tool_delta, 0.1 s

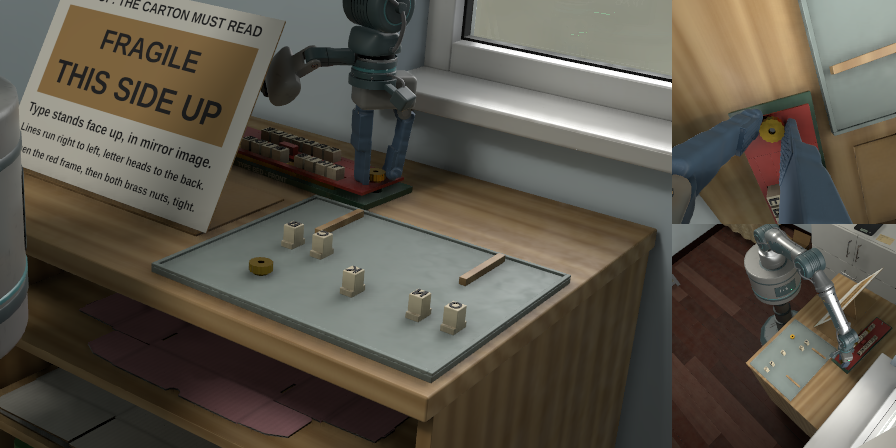R 75 538 1531, 0 100 -1, -95 0 -30, 28. Base. Camera 576, 2 37 93, 100 -6 0

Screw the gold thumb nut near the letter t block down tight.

R493499499500499559490
